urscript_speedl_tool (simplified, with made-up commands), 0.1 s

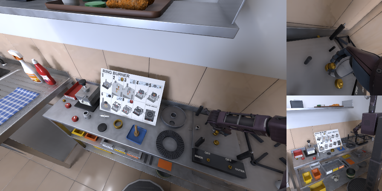R 431 628 286, 0 100 0, 100 0 6, 20, tips 13 22 104, 20 55 105, 5 55 105, -9 35 47, -18 35 43. Base. Camera 682, 0 74 67, 100 0 0

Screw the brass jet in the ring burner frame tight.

speedl(in_tool([0.003, 0.005, -0.001, -0.02, 0.03, -2.08]), a=5)
rq_move(186)
set_thumb([0.000, 0.000, 0.000])
set_index([0.000, 0.000, 0.000])
set_middle([0.000, 0.000, 0.000])
set_ring([0.001, -0.006, 0.016])
set_little([-0.004, -0.011, 0.018])
set_base([0.000, 0.000, 0.00])
